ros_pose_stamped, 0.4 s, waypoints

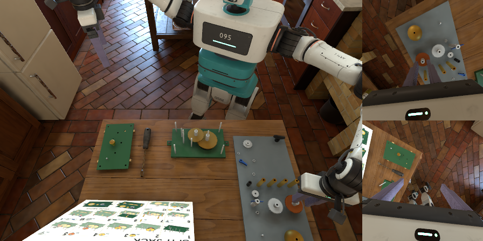R 450 -361 357, 0 0 -100, -68 -73 0, 128. L 532 470 108, 0 0 -100, 20 -98 0, 29. Base. Camera 844 210 812, -47 -30 -83, -49 87 -3
right_pose: {position: {x: 0.4500, y: -0.3609, z: 0.3571}, orientation: {x: -0.930, y: 0.367, z: 0.003, w: 0.000}}
right_gripper: {position: 0.1280}
left_pose: {position: {x: 0.5320, y: 0.4698, z: 0.1082}, orientation: {x: 0.995, y: 0.103, z: -0.001, w: 0.001}}
left_gripper: {position: 0.0286}
base: {forward: 0.0000, left: 0.0000, turn_left: 0.000}

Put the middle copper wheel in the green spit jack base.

right_pose: {position: {x: 0.4499, y: -0.3609, z: 0.3570}, orientation: {x: -0.930, y: 0.367, z: 0.003, w: 0.000}}
left_pose: {position: {x: 0.5305, y: 0.4697, z: 0.0662}, orientation: {x: 0.995, y: 0.103, z: -0.001, w: 0.001}}
